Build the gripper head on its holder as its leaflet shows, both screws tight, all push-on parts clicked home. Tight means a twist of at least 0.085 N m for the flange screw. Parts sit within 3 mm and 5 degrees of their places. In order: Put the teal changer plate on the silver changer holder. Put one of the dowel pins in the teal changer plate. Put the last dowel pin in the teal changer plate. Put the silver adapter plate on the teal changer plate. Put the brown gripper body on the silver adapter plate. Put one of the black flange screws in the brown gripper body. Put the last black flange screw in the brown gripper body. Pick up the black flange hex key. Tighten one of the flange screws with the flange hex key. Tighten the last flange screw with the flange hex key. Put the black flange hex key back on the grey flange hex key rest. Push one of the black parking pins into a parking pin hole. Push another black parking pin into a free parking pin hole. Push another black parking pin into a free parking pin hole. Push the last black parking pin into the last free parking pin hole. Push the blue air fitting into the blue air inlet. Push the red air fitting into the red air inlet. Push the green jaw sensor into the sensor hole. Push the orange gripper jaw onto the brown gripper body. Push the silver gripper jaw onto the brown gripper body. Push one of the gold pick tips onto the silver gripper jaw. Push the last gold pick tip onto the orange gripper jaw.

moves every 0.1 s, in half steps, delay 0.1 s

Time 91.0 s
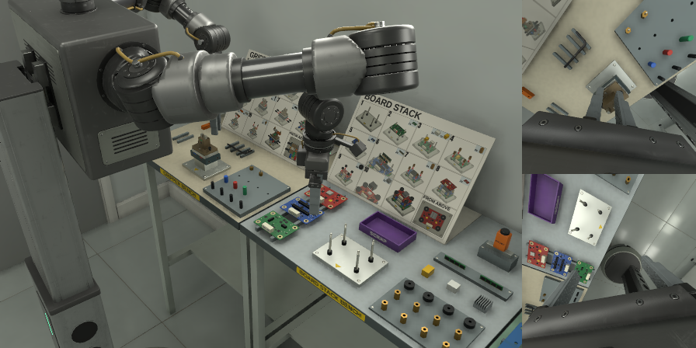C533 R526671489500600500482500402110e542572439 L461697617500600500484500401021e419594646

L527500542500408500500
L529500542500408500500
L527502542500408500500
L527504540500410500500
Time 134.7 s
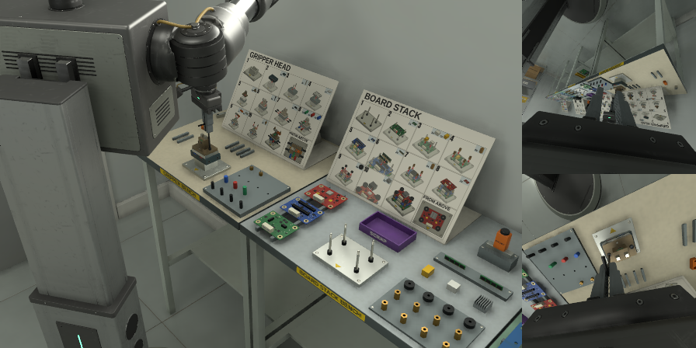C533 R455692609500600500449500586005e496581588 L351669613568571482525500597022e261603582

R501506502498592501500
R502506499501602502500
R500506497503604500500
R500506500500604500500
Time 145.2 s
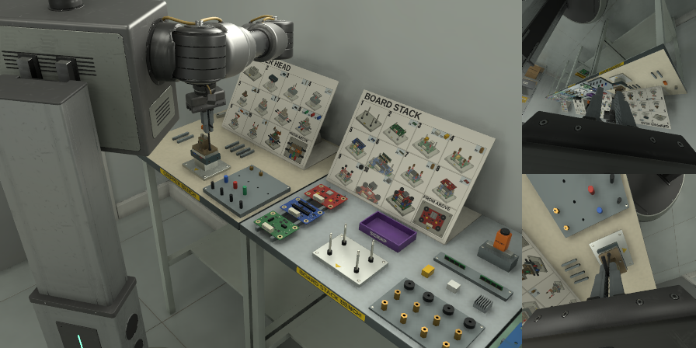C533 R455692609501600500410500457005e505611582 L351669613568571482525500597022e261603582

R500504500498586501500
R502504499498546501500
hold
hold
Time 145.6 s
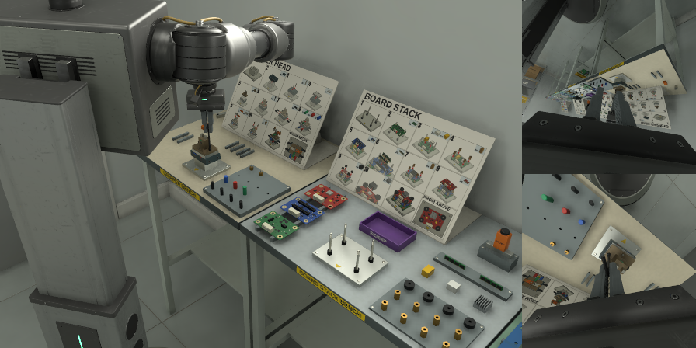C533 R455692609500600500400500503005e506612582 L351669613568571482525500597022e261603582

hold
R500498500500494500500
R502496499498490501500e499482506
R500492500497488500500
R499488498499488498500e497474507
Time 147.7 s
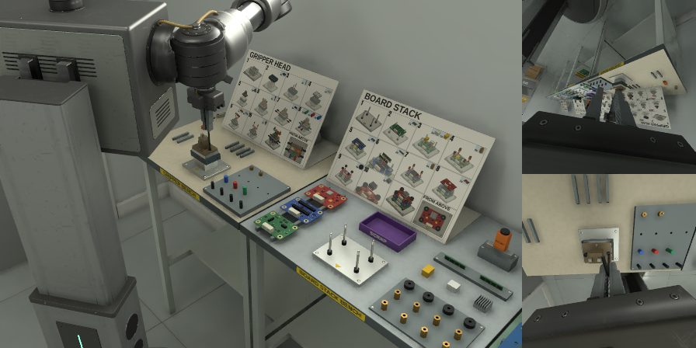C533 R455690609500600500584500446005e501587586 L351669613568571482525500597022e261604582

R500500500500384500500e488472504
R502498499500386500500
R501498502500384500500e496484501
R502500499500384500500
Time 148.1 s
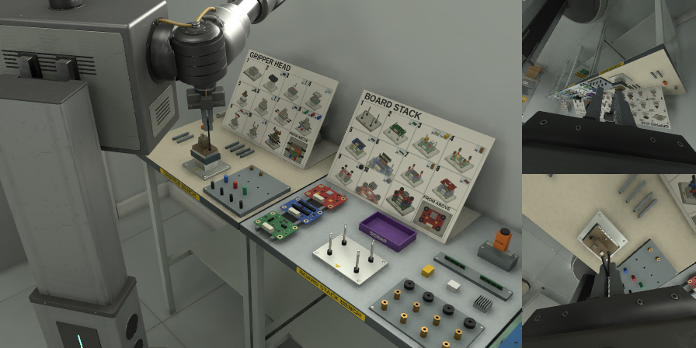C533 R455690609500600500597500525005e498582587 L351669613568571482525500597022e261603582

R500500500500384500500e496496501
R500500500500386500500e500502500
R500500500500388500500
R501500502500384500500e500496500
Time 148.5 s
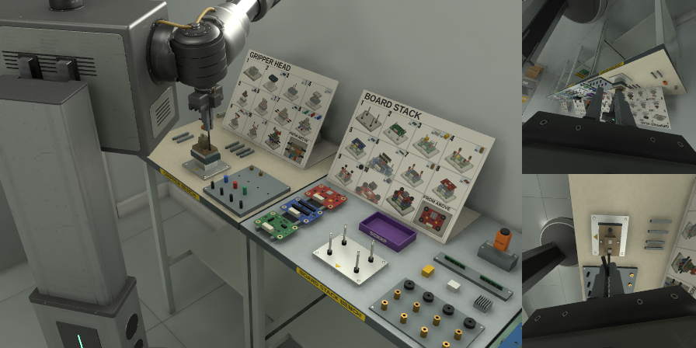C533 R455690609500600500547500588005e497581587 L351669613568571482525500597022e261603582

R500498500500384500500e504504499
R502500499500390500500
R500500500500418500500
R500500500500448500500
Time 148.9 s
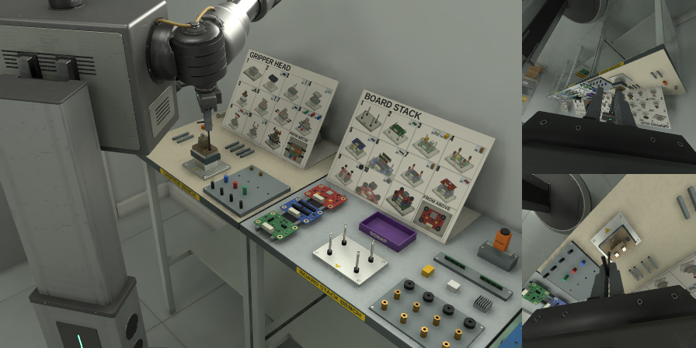C533 R455690609500600500469500595005e498581587 L351669613568571482525500597022e261603582

R500500500500474500500
hold
R500500500500498500500
hold
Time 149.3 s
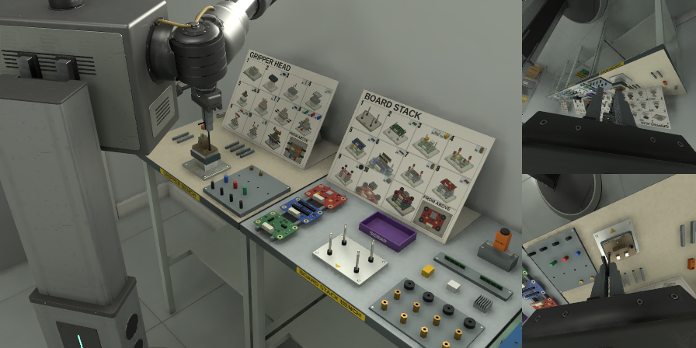C533 R455690609500600500446500584005e496580588 L351669613568571482525501597022e261603582

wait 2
R502502499
R503506500
R501508502
R500506500
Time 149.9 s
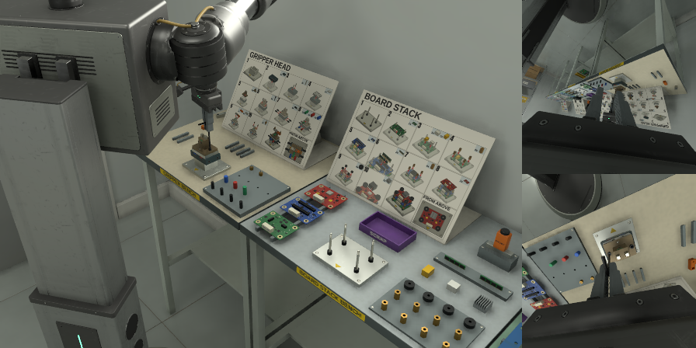C533 R455691609500600500446500584005e497580588 L351669613568571482525500597022e261603582

R500506500
R502506499500504500500
R500506500499514498500
R500506500499538498500
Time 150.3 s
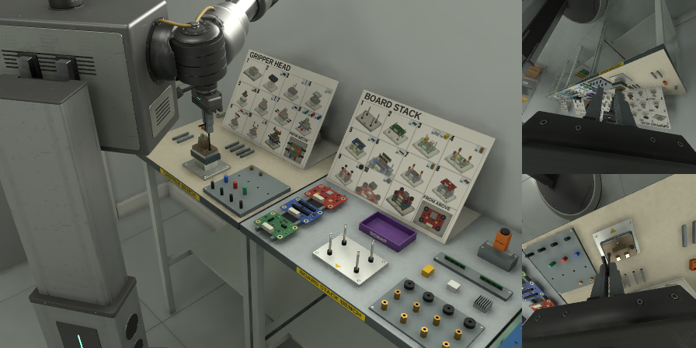C533 R455692609499600500447499585005e496581588 L351669613568571482525500597022e261603582

R502508499500572500500
R502508499501596502500
R502506499500606500500
R502506499500606500500
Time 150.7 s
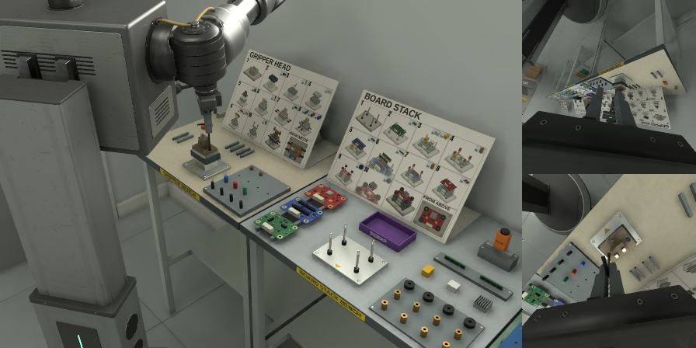C533 R455692609500600500488500599005e498584587 L351669613568571482525500597022e261603582

R502506499500606500500
R500506500500608500500
R500506500500606500500
R500506500500608500500
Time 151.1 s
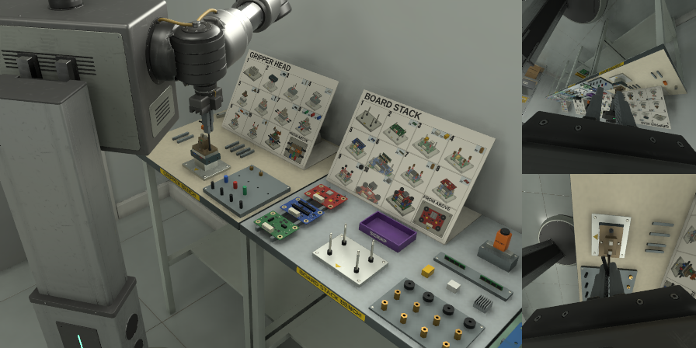C533 R455692609500600500560500580005e501590586 L351669613568571482525500597022e261603582

R502504499501608502500
R500504500500606500500
R500504500500606500500
R500506500500606500500
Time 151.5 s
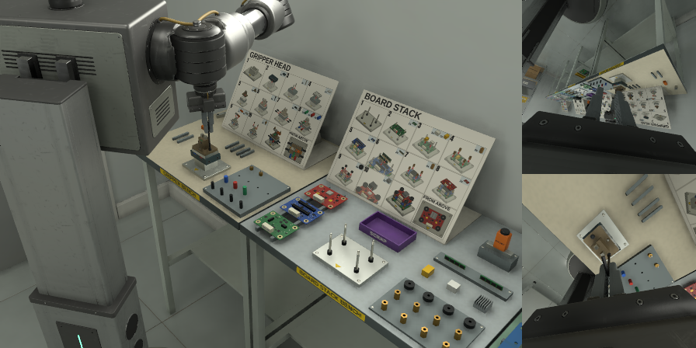C533 R455692609500600500599500517005e503595585 L351669613568571482525500597022e261603582

R500506500500608500500
R500506500500608500500
R500506500500606500500
R500506500500606500500
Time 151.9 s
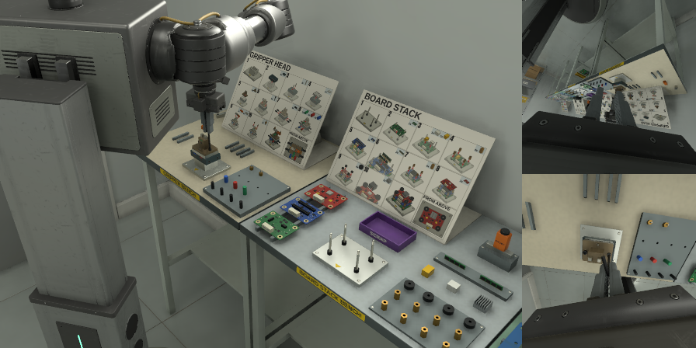C533 R455692609501600500583500445005e504600584 L351669613568571482525500597022e261603582

R500506500500606500500
R500506500500608500500
R501506502500608500500
R502506499501608502500
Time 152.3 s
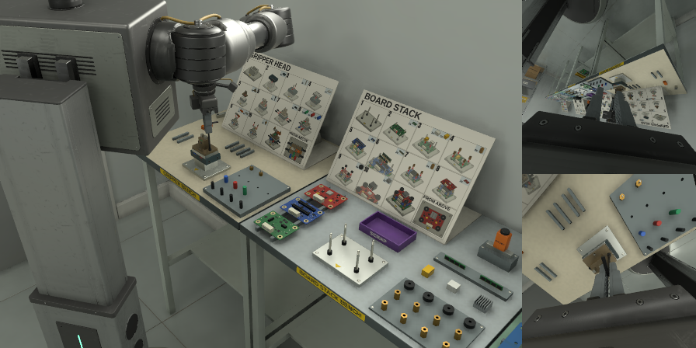C533 R455692609501600500532500405005e505605583 L351669613568571482525500597022e261603582

R502506499501606502500
R500506500500606500500
R501506502498606501500
R501506502498598501500
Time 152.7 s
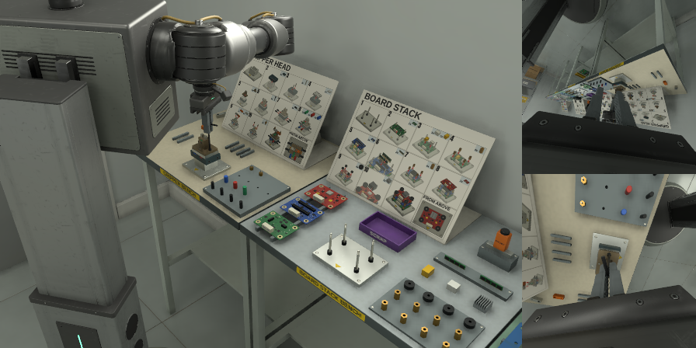C533 R455692609500600500457500410005e505609582 L351669613568571482525500597022e261603582

R500506500500584500500
R501506502500570500500
R502506499501562502500
R502506499501560502500
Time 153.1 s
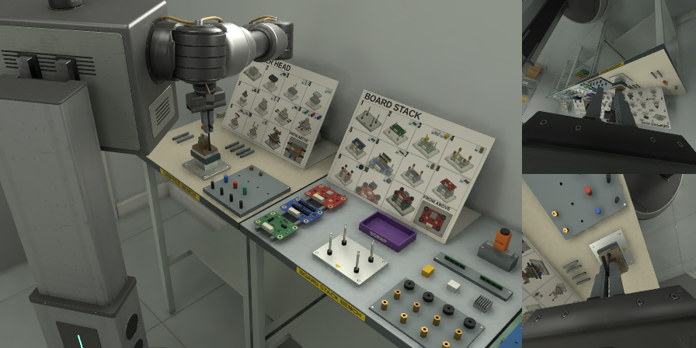C533 R455692609501600499409500459005e505612582 L351669613568571482525500597022e261603582

R500506500500560500500
R500506500500552500500
R500506500500530500500
hold
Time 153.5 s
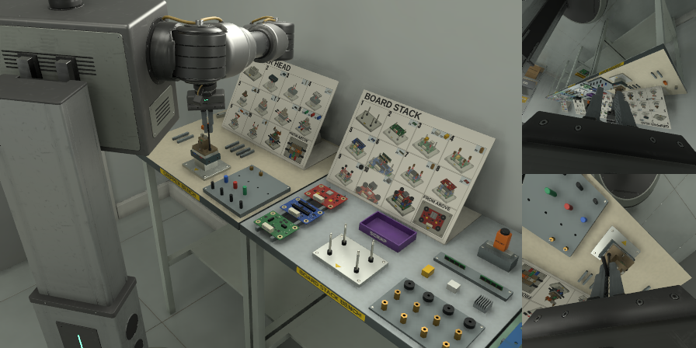C533 R455692609500600500400500497005e506612582 L351669613568571482525500597022e261603582

R500500500500494500500
hold
hold
hold
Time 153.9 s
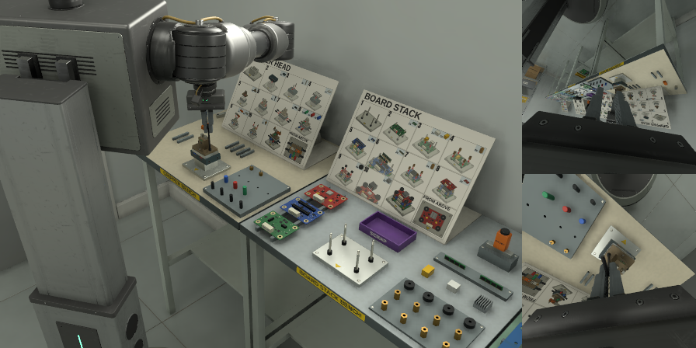C533 R455692609500600500400500499005e506612582 L351669613568571482525500597022e261603582

hold
R501496502500494500500
R501492502500488500500e501482504
R501488502500488500500e504472505
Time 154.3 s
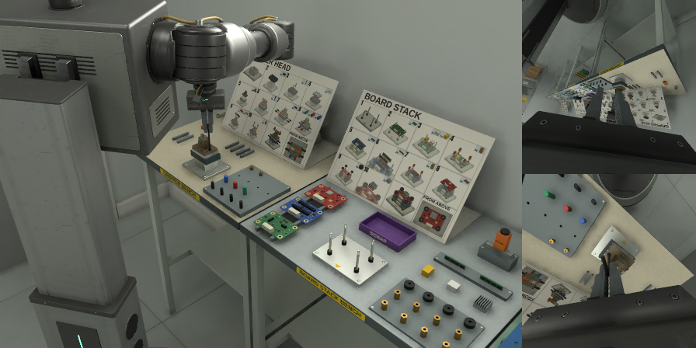C533 R455692609500600499400500496005e506612582 L351669613568571482525500597022e261603582

R499488498502488499500e499474506
R499492498500478500500e499464508
R499494498500462500500e495452511
R500496500500436500500e494454509
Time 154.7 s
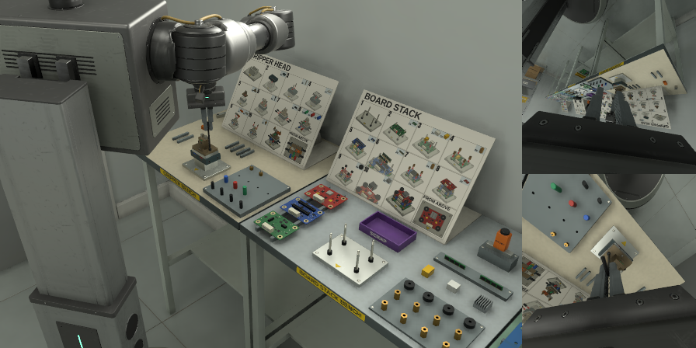C533 R455690609500600500402500482005e506605583 L351669613568571482525500597022e261603582

R500498500500414500500
R502500499500402500500e496472505
R502500499500400500500
R500498500500400500500
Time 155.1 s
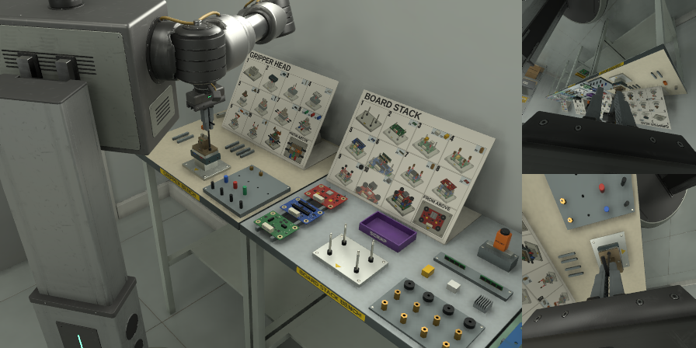C533 R455690609500600500430500429005e505598584 L351669613568571482525501597022e261603582

R499500498500400500500
R500500500500398500500
R500500500500398500500e490478507
R500498500500400500500
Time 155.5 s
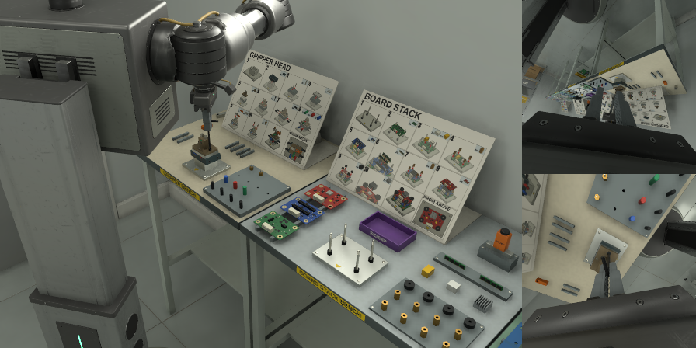C533 R455690609500600500494500400005e504594585 L351669613568571482525500597022e261603582

R500500500500404500500
R500500500500426500500
R500500500500452500500
R500500497500474500500
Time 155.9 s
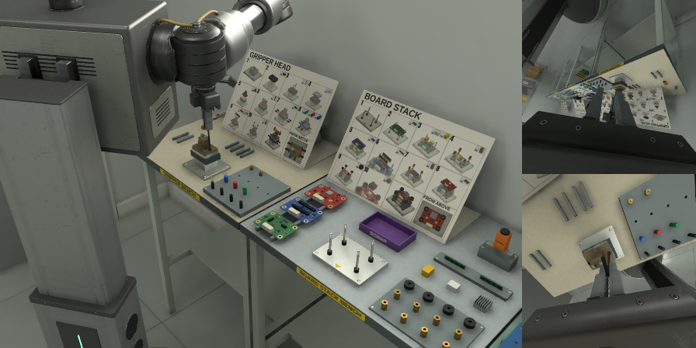C533 R455690609500600500552500414005e502590586 L351669613568571482525500597022e261603582

R502500499500488500500
hold
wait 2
R499500498
R499504498
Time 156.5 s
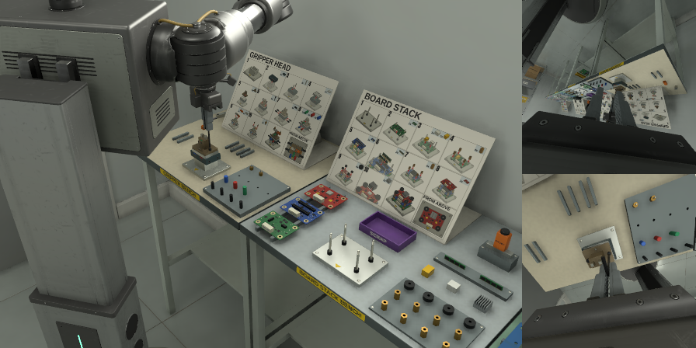C533 R455690609500600500559500419005e502590586 L351669613568571482525500597022e261603582

R500506497
R502506499
R502506499
R500506500
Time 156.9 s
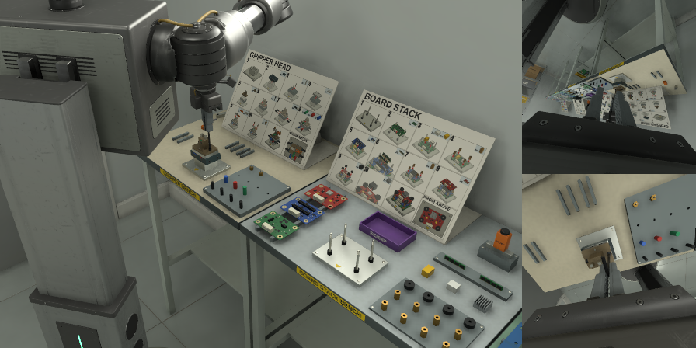C533 R455691609500600500559500419005e502591586 L351669613568571482525500597022e261603582

R500508500500506500500
R500506500500514500500
R500506500500524500500
R499506498500532500500
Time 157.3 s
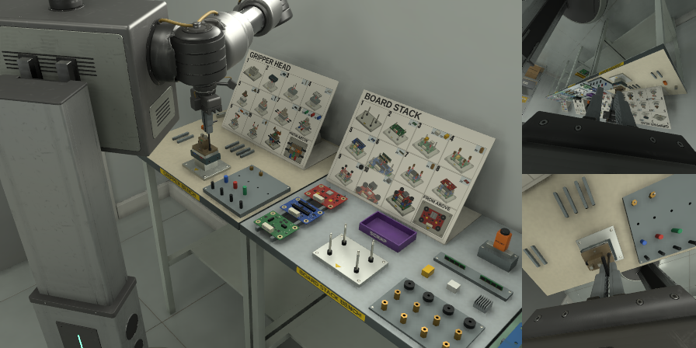C533 R455692609500600500555500416005e502592586 L351669613568571482525500597022e261603582

R499508498500538500500
R500500500500500500500
hold
hold
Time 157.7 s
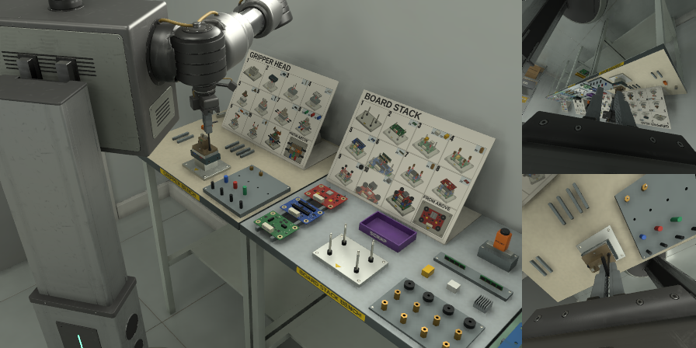C533 R455692609501600500545500410005e502593586 L351669613568571482525500597022e261603582

hold
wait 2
R500502500500504500500
R500504500500512500500
R500506500500518500500
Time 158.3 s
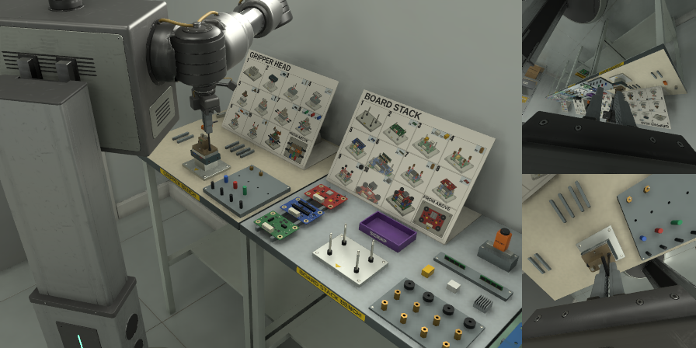C533 R455692609501600500544500410005e502593586 L351669613568571482525500597022e261603582

R501506502500520500500
R500506500500520500500
R501500502500498500500
hold
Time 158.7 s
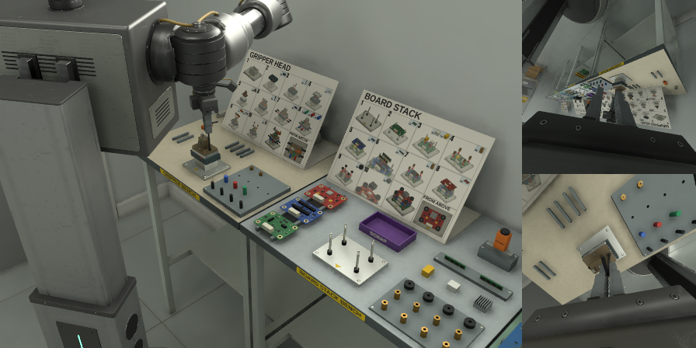C533 R455692609501600500534500406005e502594586 L351669613568571482525500597022e261603582

hold
R500500500
hold
hold
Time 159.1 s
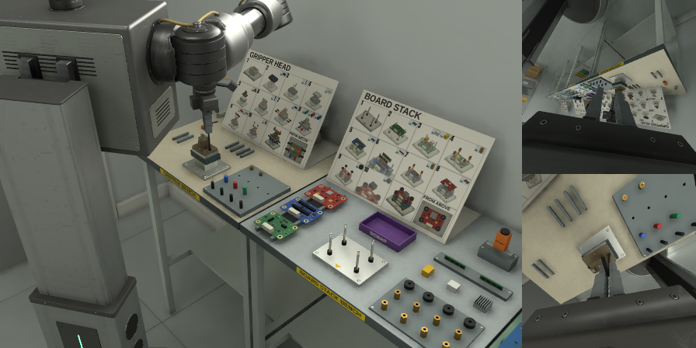C533 R455692609501600500537499407005e502594586 L351669613568571482525500597022e261603582

R500500500500492500500
R500498500500482500500
R500494500500482500500
R500492500500490500500
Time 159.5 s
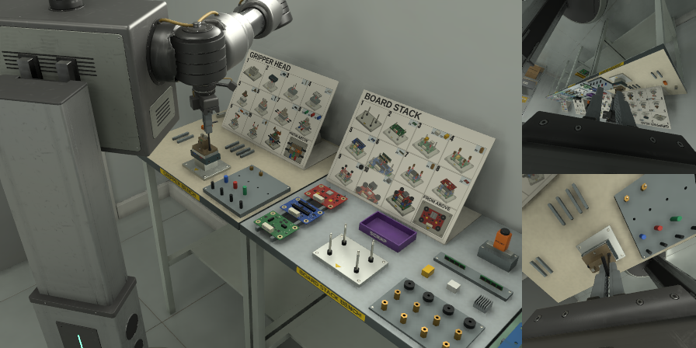C533 R455692609501600500542499409005e502594586 L351669613568571482525500597022e261603582

R500490500
R500490500
R501492502
hold
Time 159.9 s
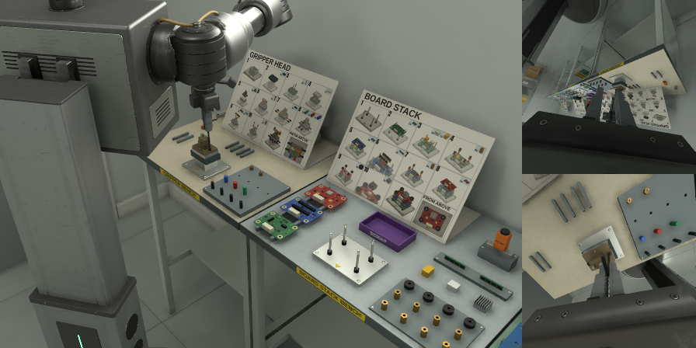C533 R455691609501600500546499411005e502592586 L351669613568571482525500597022e261603582

hold
hold
R499490498
R500478497
R502460499
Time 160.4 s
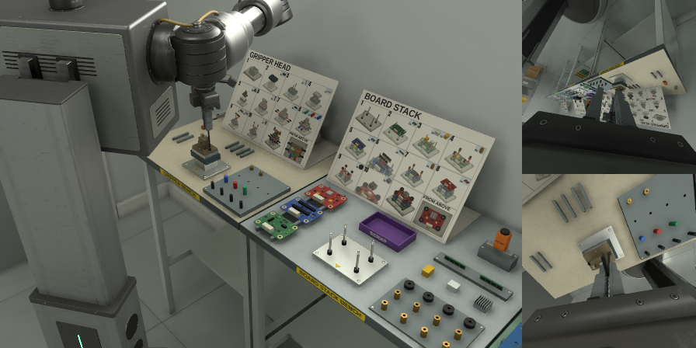C533 R455690609501600500546499411005e502591586 L351669613568571482525501597022e261603582

R500450500500496500500
R498454501500476500500
R498464501500452500500
R498472501500434500500e494462499
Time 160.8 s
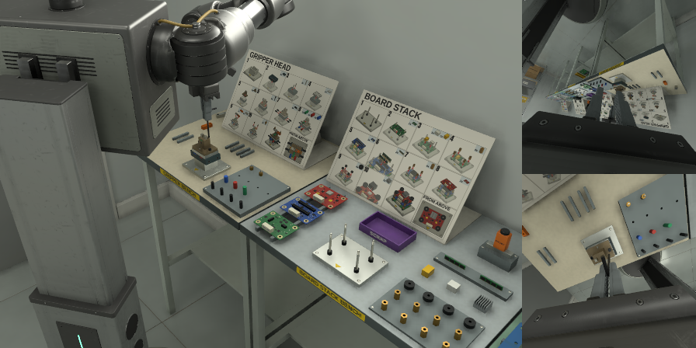C533 R455681609501600500552500415005e503585585 L351669613568571482525500597022e261603582

R498478504498424501500
R496480505498420501500
R495482504500420500500
R495484506500418500500
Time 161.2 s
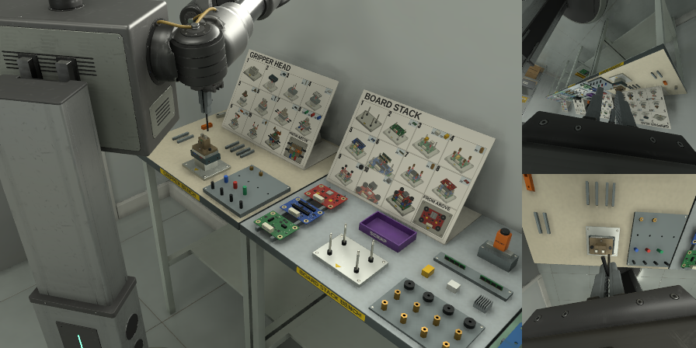C533 R454676610500600500587500451005e502578585 L351669613568571482525500597022e261603582

R495486506500418500500
R491490509500416500500e478474504
R488494514500412500500
R487496517500410500500
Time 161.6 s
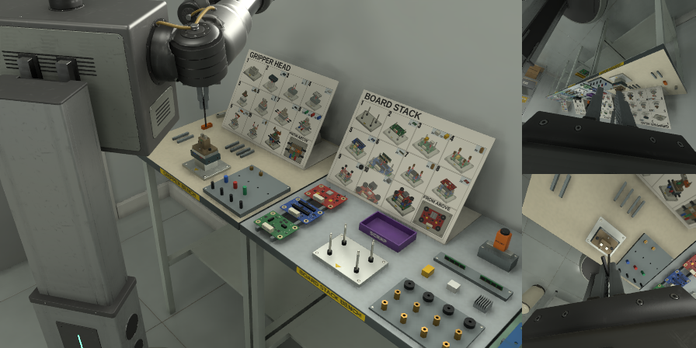C533 R453673611500600500600500509005e499573586 L351669613568571482525500597022e261603582

R486498518500408500500
R486500518500408500500
R486500518500408500500
R487502517498408501500e469482505
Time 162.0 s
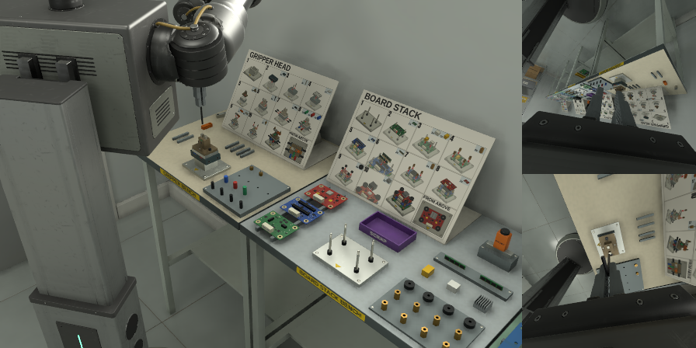C533 R450672615501600500573500568005e493570587 L351669613568571482525500597022e261603582

R489504515498406501500e471482504
R488508511500408500500e476494505
R493514507501408502500e491508504
R495518506500408500500e491510504
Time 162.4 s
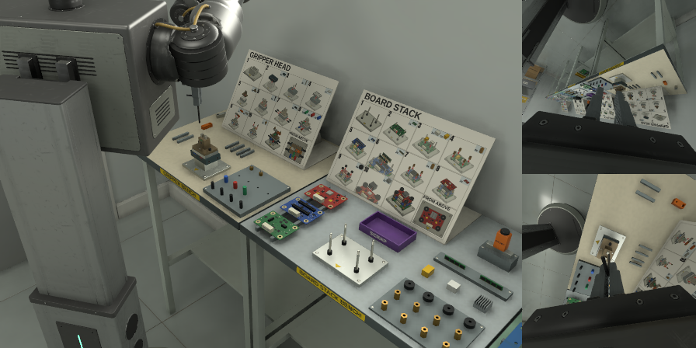C533 R448673618500600499524501597005e487567588 L351669613568571482525500597022e261603582

R496520505500410500500e496518505
R495522504500412500500e492518506
R498526504500420500500e489512505
R497534502500450500500e487518507
